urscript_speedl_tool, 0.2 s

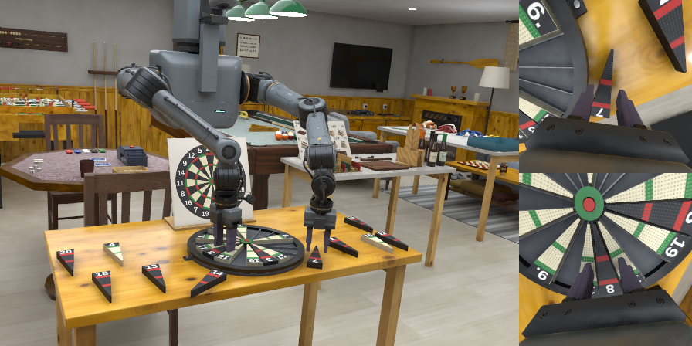R -67 541 1332, 2 100 1, 71 -1 -71, 45. L 217 542 1364, 1 100 5, 99 0 -15, 42. Base. Camera 586, 2 23 97, 100 -7 0

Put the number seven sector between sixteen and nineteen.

speedl(in_tool([0.000, 0.000, 0.000, 0.00, 0.00, 0.00]), a=5) # right
rq_move(132) # right
speedl(in_tool([-0.004, -0.002, 0.043, 0.00, 0.00, 0.00]), a=5) # left
rq_move(142) # left
set_base([0.000, 0.000, 0.00])
